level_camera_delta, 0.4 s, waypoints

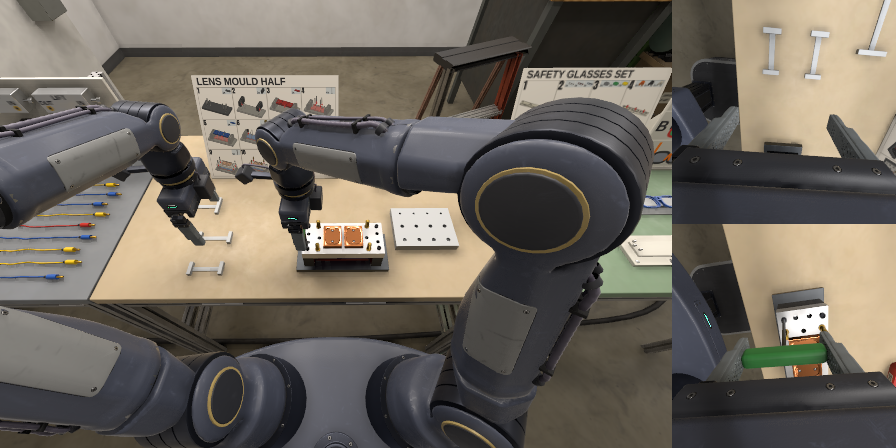R -69 475 324, 1 100 0, 4 0 100, 83. L -278 467 343, 0 100 0, 0 0 100, 106. Base. Head 0 55. Camera 655, 0 82 57, 100 0 0

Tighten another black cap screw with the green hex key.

R500495500500477501487 L500500500500500500500
